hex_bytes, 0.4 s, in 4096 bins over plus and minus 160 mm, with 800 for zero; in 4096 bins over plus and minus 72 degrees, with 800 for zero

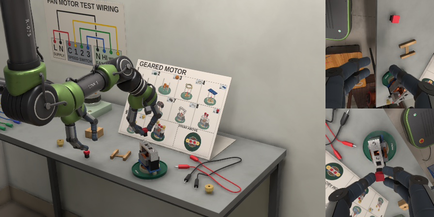R -82 703 1494, 0 98 18, -94 6 -33, 11, tips 0 -15 145, 12 13 146, -12 13 146. L -267 752 1511, 34 94 3, 62 -25 75, 33, tips 0 26 145, 12 -25 147, -12 -25 147. Base. Camera 855, -1 39 92, 100 4 0

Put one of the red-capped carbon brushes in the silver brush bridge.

7FB7E98707BF8087E5FFF800800800800800800800800800800800800800800800BBD800800800800800800800800800800800800
